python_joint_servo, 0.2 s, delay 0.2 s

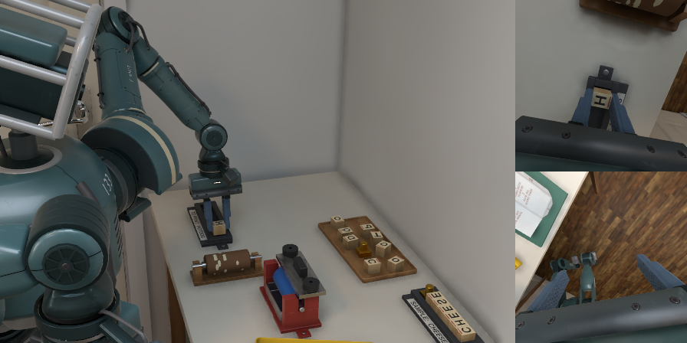R joints 151 58 -127 99 -59 103 -145, 396 -332 331, 0 0 -100, 0 -100 0, 110. L joints 45 144 -103 124 118 -36 -91, 48 528 40, 10 -8 -99, -75 -66 -2, 27. Torso joints 337. Base. Camera 744 -711 830, -39 82 -42, 90 43 0
right.servo_j([2.635, 1.009, -2.216, 1.730, -1.022, 1.794, -2.535])
right.gripper.move(0.110)
left.servo_j([0.779, 2.516, -1.794, 2.157, 2.058, -0.633, -1.596])
left.gripper.move(0.027)
torso.move(0.337)
base.move(0.000, 0.000, 0.000)

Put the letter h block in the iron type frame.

left.servo_j([0.777, 2.488, -1.816, 2.155, 2.036, -0.600, -1.578])
left.gripper.move(0.022)
